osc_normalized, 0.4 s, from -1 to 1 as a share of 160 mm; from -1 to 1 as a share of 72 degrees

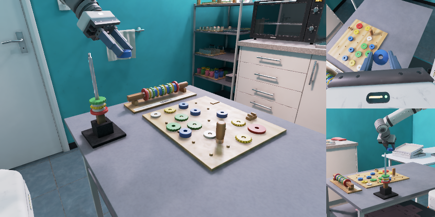R 481 226 299, 37 -60 -71, -85 -52 0, 40. Base. Camera 227 -328 389, 51 75 -42, 81 -58 -4

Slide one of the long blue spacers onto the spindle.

[-0.327, 0.459, 0.080, 0.004, 0.004, -0.141, 0.46, 0.000, 0.000, 0.000]
